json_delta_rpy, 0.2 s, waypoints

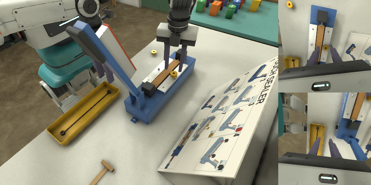R 384 -55 954, 0 0 -100, 100 7 0, 38. L 527 166 926, 0 0 -100, 93 38 0, 43. Camera 804 -300 1385, -48 46 -75, 74 67 -6

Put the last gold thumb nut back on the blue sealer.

{"right": {"position": {"x": -0.3, "y": 0.3, "z": -0.1}}, "left": {"position": {"x": -30.7, "y": 21.8, "z": 2.0}, "rotation": {"roll": 0.0, "pitch": 0.0, "yaw": -2.5}}}
